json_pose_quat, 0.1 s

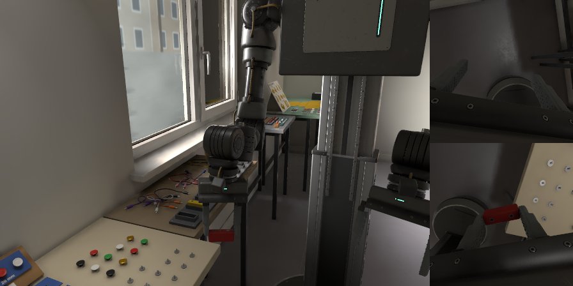R 479 -179 849, 13 2 -99, 59 -81 6, 59. L 416 159 863, 38 -12 -92, -28 -96 0, 110. Base. Camera 1010 136 1235, -82 -50 -27, -52 86 -2
{"right": {"position": [0.479, -0.179, 0.849], "rotation": [0.009, 0.948, 0.311, 0.068], "gripper": 0.059}, "left": {"position": [0.416, 0.159, 0.863], "rotation": [0.031, 0.970, -0.140, 0.198], "gripper": 0.110}, "base": [0.000, 0.000, 0.000]}

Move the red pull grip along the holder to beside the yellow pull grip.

{"right": {"position": [0.480, -0.181, 0.848], "rotation": [0.008, 0.949, 0.309, 0.066], "gripper": 0.049}, "left": {"position": [0.418, 0.157, 0.862], "rotation": [0.030, 0.970, -0.140, 0.197]}, "base": [0.001, 0.000, -0.087]}
